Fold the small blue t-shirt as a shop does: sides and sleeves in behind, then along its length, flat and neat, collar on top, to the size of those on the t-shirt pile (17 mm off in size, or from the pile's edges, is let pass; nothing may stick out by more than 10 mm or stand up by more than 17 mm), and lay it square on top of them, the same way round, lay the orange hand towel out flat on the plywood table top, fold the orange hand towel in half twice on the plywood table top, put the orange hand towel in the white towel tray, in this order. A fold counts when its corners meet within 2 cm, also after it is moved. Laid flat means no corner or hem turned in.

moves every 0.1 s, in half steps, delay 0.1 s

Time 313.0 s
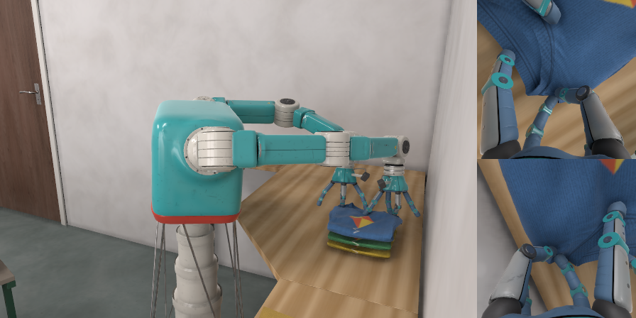C516 R621629530500598481498519598000t500492621i586500617m500505619r420500621e562568498 L587630547495597478477477405000t500507620i575500622m500494621r425500622e546563615

hold
hold
hold
hold
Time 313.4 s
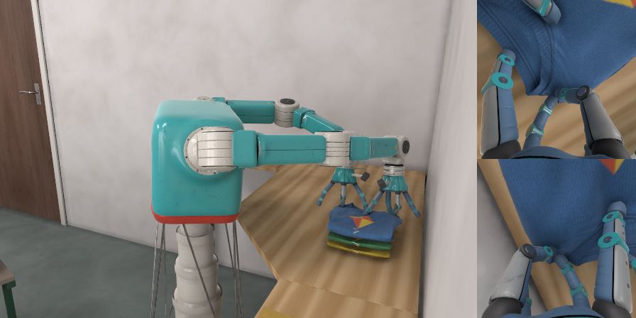C516 R621629530500598481498519598000t500492621i586500617m500505619r420500621e562568498 L587630547495597478477477405000t500507620i575500622m500494621r425500622e546563615

hold
hold
hold
hold
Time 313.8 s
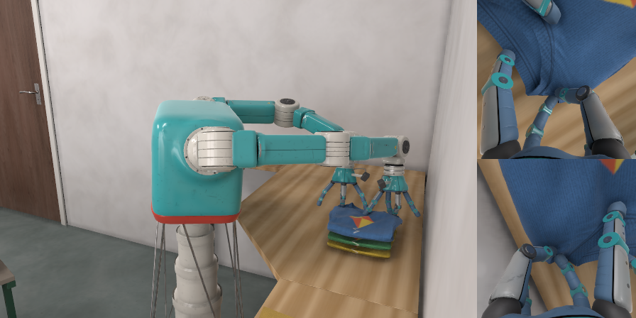C516 R621629530500598481498519598000t500492621i586500617m500505619r420500620e562568498 L587630547495597478477477405000t500507620i575500622m500494621r425500622e546563615

hold
hold
hold
hold
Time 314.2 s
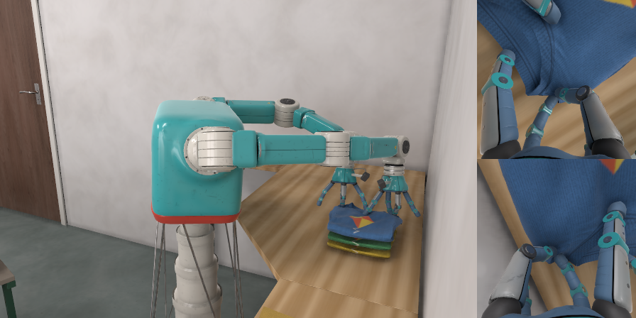C516 R621629530500598481498519598000t500492621i586500617m500505619r420500620e562568498 L587630547495597478477477405000t500507620i575500622m500494621r425500622e546563615

hold
hold
hold
hold
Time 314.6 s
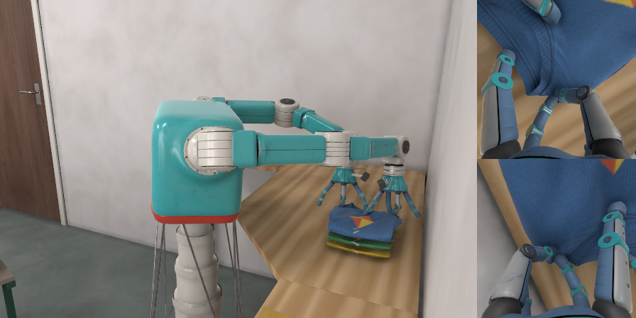C516 R621629530500598481498519598000t500492621i586500617m500505619r420500620e562568498 L587630547495597478477477405000t500507620i575500622m500494621r425500622e546563615

hold
R500494496 L498492496
R500488496502500498500 L496486494502498500500
R498478494504500498500 L493476488506496498500t500480484
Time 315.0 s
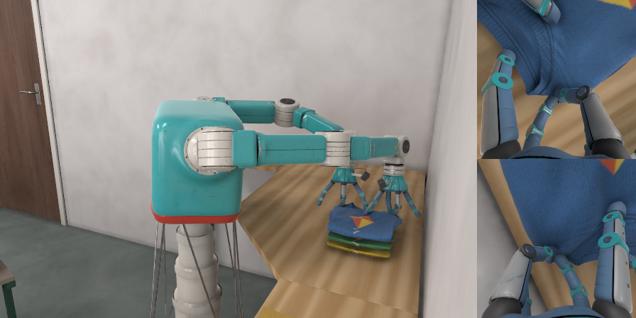C516 R621629529500598481498519598000t500492621i585500617m500505619r420500620e562568498 L587629547495597478477478405000t500507620i575500622m500494621r425500622e546563615

R494470494506500500500 L489468481508496498500
R492466492508500500500 L487464477508494498500
R493466490508500500500 L487464475506494500500e500468472
R491464487508498500500 L486464473508492500500e498468470
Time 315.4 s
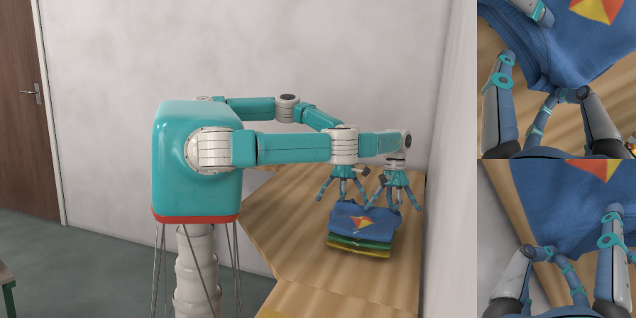C516 R621623528500599486498514599000t500492621i584500618m500505619r420500620e565564490 L585623543496599483480483403000t500507620i575500622m500494621r425500622e546558612

R489462485510494501500e507472448 L482462469510490499500
R485462481510490501500 L478462461510488499500
R481458479510486501500 L476458457512486499500
R477460477510482503500 L475460452512482499500
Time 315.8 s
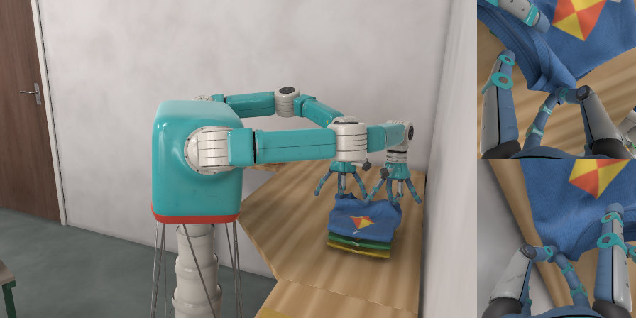C516 R618615525500600493493507599000t500492621i584500618m500505619r419500620e566558479 L581615536498600490488490401000t500507620i575500622m500494621r425500622e546551604

R478460473510480503500 L473458450512482497500
R479466477508482500500 L476464457510484497500
R485474481506486500500 L482472467508488498500e490494457
R492484492 L489486483
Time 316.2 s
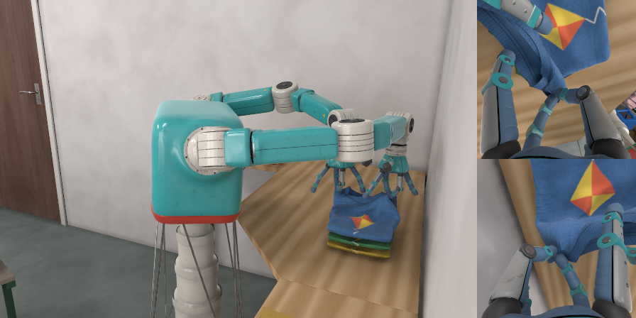C516 R614608519500600500478500598000t500492621i584500618m500505619r419500620e566554465 L576607526500600499501499400000t500507620i575500622m500494621r425500622e542545590

L496496496
L498498500500500500500
L498496500
hold
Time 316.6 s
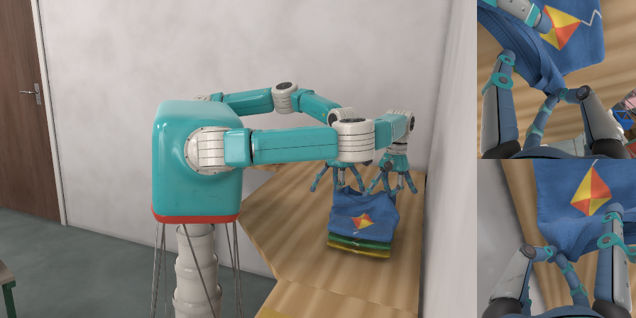C516 R614607519500600500478500597000t500492621i584500618m500505619r419500620e566554464 L575607525500600500502500400000t500507620i575500622m500494621r425500622e542546589

hold
B500500499
B499500493
B498500480
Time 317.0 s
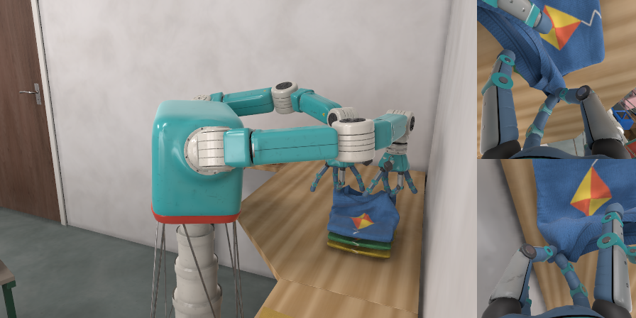C516 R614607519500600500478500597000t500492621i584500618m500505619r419500620e566554464 L575607525500600500502500400000t500507620i575500622m500494621r425500622e542546589

R496496498 B496500464
R494496496 B494499451
R496496496 L498498498 B493497441
L500498498 B492495433
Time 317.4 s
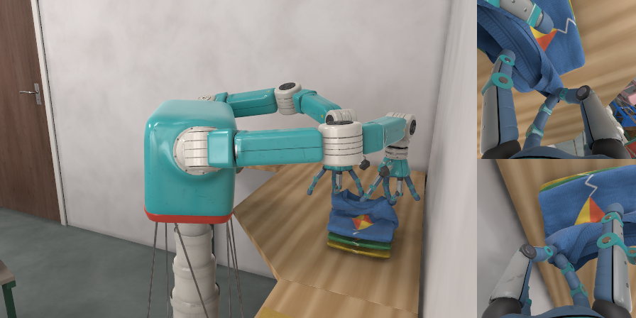C516 R606607501500600500491500600000t500492621i584500618m500505619r419500620e552554453 L570607512500600500489500401000t500506620i575500622m500494621r425500622e546546580

L500500498 B492493426
R498498498 L498498498 B492491422
B492489423
B491486427
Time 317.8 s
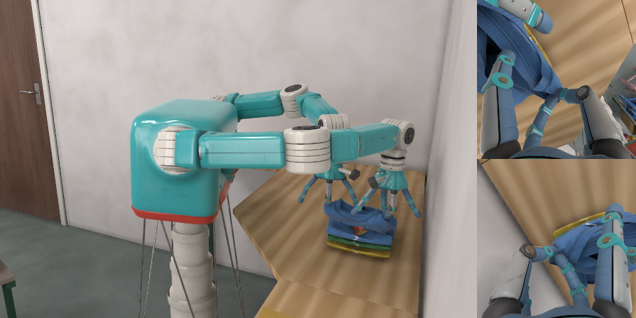C516 R595607478500600500508500600000t500492621i584500618m500505619r419500620e536554442 L561607496500600500471500404000t500506620i575500622m500494621r425500622e548546569

B491483437
B492480448
Lt500480485 B493478459
R502498500 B494476477
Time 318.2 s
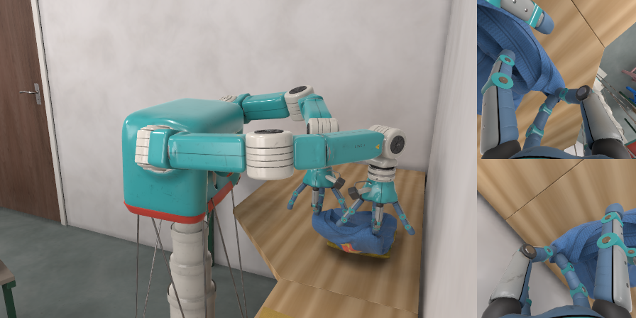C516 R582607459500600500525500597000t500492621i584500618m500505619r419500620e516554433 L551607482500600500456500410000t500506620i575500622m500494621r425500622e551546555

R502498504
L498496504
hold
hold
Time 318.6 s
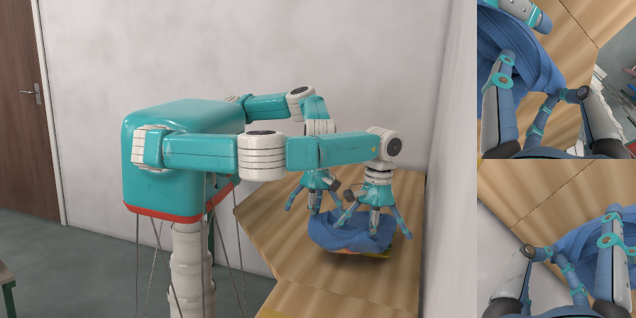C516 R580607457500600500527500596000t500492621i584500618m500505619r419500620e511554431 L549607480500600500454500411000t500506620i575500622m500494621r425500622e551546553

hold
hold
R498496502
hold
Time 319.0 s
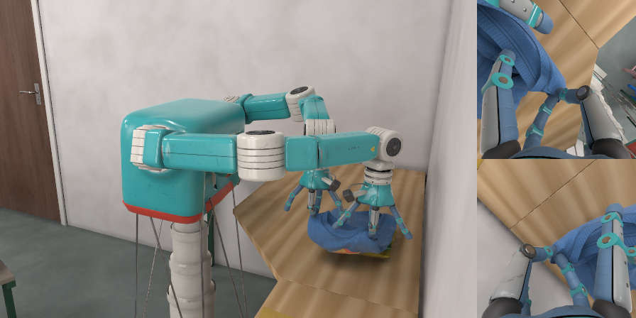C516 R579607457500600500527500596000t500492621i584500618m500505619r419500620e511554431 L549607480500600500454500411000t500506620i575500622m500494621r425500622e551546553

hold
R498508498498496500500 L496508494494496502500 B500500500
R498522494494492500500 L495522486488492503500
R503538488490490501500 L495538478484490505500
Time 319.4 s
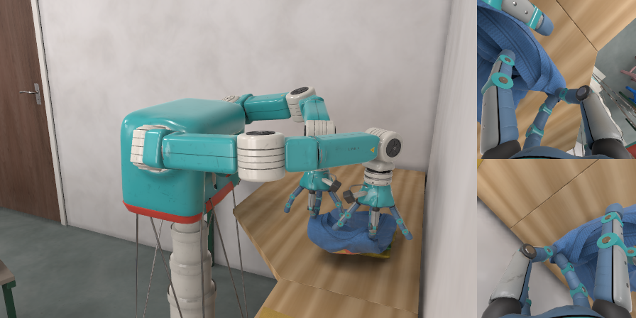C516 R580609456500600499525501597000t500492621i584500618m500505619r419500620e512554431 L549609479499600497455497411000t500506620i575500622m500494621r425500622e552546553

R499544490490486501500 L491546473480488505500
R501550488490486499500 L491552473480486505500
R505554488490486501500 L497556476482486507500
R505556490490488501500 L497556478484488507500
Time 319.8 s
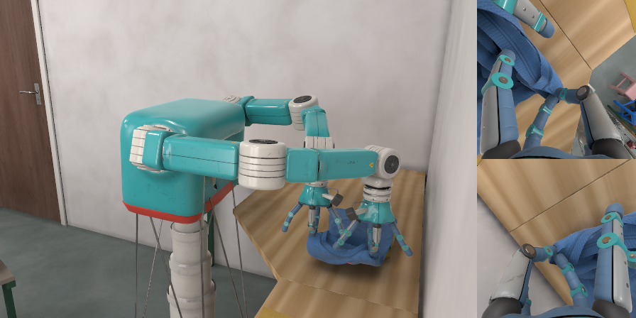C516 R580619453500600492516508598000t500492621i584500618m500505619r418500620e512559432 L548619473496598483464483408000t500506620i575500622m500494621r425500622e553553554

R502552494490488499500 L495554482484490505500
R500552494492490502500 L493552484486490503500
R500552494492492502500 L495552486488492503500
R500544496494494500500 L499544488492494504500
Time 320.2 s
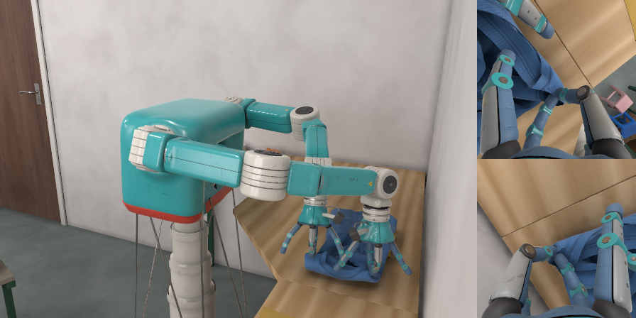C516 R581633451500599484507516598000t500492621i584500618m500504619r418500620e514567436 L547633468494595471473470408000t500506620i575500622m500494621r425500622e554564554

R500528498496496500500r496500498e504508508 L500530494496496504500
R500512500t500514490i504500497m500482486e506504508 L498514498t500487491i505500497m500522482r494500497
Rt500500498i510500493m500499498r492500494e502502504 L498502500498500500500t500501499i514500492m500503496r488500494
Rt500490502i509500493m500513504r488500491 Lt500511503i515500491m500488502r482500489
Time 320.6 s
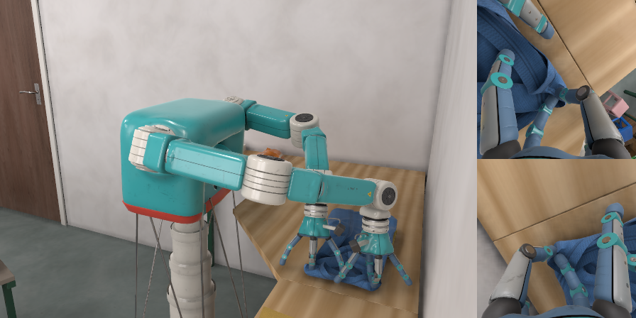C516 R581638451500598482505518598000t500491621i584500618m500505619r416500618e515568437 L547638467492595469475468409000t500507620i577500621m500494621r423500621e554567554

Rt500489503m500516505 Lt500513503m500486502
Rt500490503m500518506r493500494 Lt500513503i510500492m500485503r490500492
Rt500496501m500514504 Lt500505501r494500495
Rm500511503r498500498 Lm500493501
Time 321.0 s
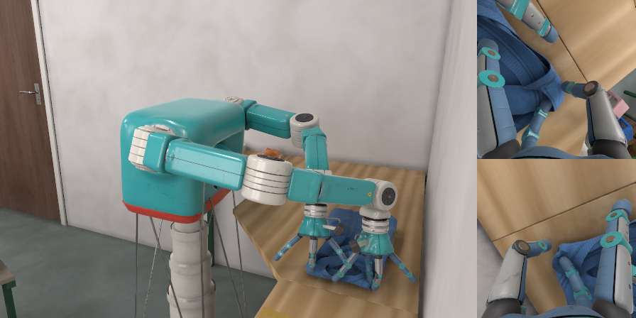C516 R581637451500598482506517598024t500480623i589500615m500518622r405500610e515568437 L547637467492594468475467409025t500520623i593500611m500482622r406500610e554567554

Rm500509503 Li503500498m500495502
Rm500508502
hold
Rm500507502
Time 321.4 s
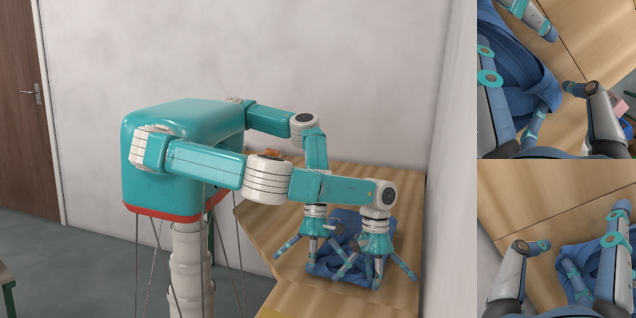C516 R581637451500598483506517598027t500480623i589500615m500521623r404500608e515568437 L547637467492594468475467409026t500520623i597500608m500480623r404500608e554567554

R498500500m500506502 L498498500
R494498492 L494498492494500502500
R489496481m500505502 L491496483490500501500m500497502
R489494477m500503502 L489494479488500501500
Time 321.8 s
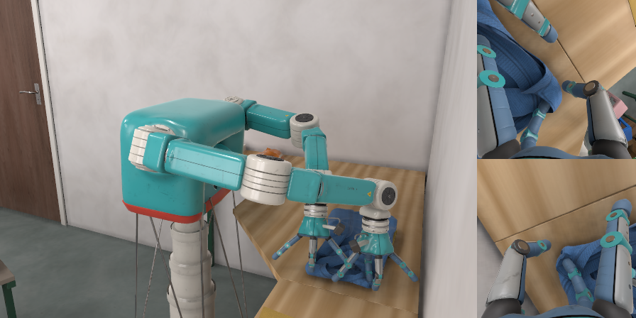C516 R580637449500598483505517598030t500480623i589500615m500524624r404500608e514568435 L546637465492593465475464410027t500520623i596500608m500479623r404500608e554568554

R489492479m500501501 L489490479490500503500
R493484488m500499501 L489484489m500500501
R496474496m500497500 L490474501
R498462500m500496499 L487462509m500502499
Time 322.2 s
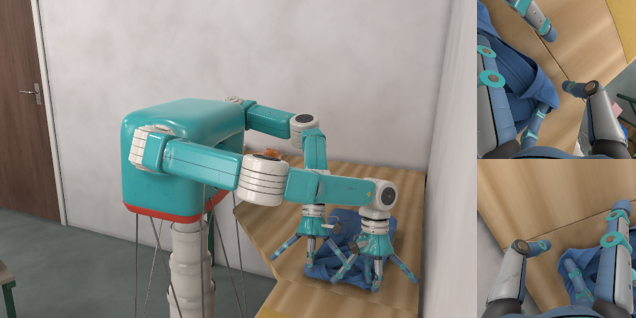C516 R579634446500598483506517598031t500480623i589500615m500525625r404500608e512566432 L544634463490592461476460412029t500520623i596500608m500478625r404500608e554567554

R496454500m500495498 L483454513m500503499
R496456500500498500500 L485456517
R496464500m500498499 L487462521500504498500m500501499
R494468500502498502500 L489466525504510496500
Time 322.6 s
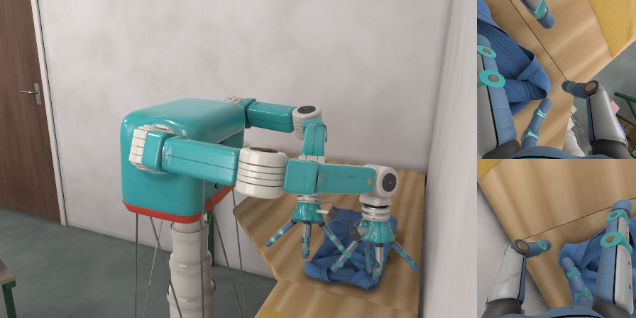C516 R579627446500598483505517598027t500480623i589500615m500520624r404500608e511562431 L541626466491591461476460412026t500520623i596500608m500480624r404500608e556561556

R492470500504496502500 L486466529506514494500
R492474500506494502500 L484468531508520492500
R492476500508494502500t500499500i504500497 L486470533513526491500t500501500m500499500
R492476502508494502500 L484472535513530491500
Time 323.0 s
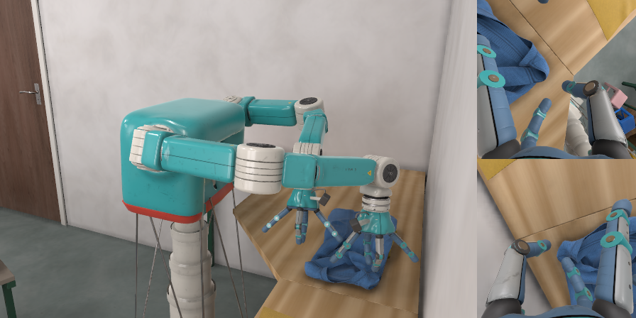C516 R578621446499599486501514599026t500480623i589500614m500520623r404500608e510560430 L539620472491594467463466414026t500520623i596500608m500480623r404500608e558555560

R490478501506492502500m500501500 L484474535513532489500m500499500
R490480501506492502500i503500497 L484476535513534489500
R492480504508492502500t500499500i503500497 L484478533513536489500t500501500m500499500
R494480502506492500500i503500497 L486484529511534491500
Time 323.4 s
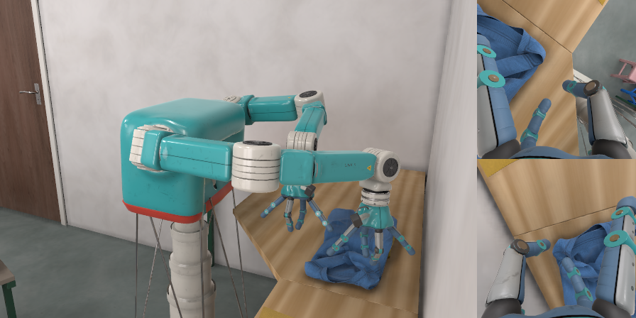C516 R576617446498600491495509599028t500479623i592500612m500521623r404500608e509558428 L536615480492597478440477423028t500521623i596500608m500479623r404500608e559550561

R494482504504492500500i506500495m500501500e496486496 L488486527509534490500m500499500
R494482506504494502500 L488486527506532492500
R496482506504494502500t500499500i503500497 L491488526504532494500t500501500m500499500
R498482506504492500500i502500498 L493490524504532494500
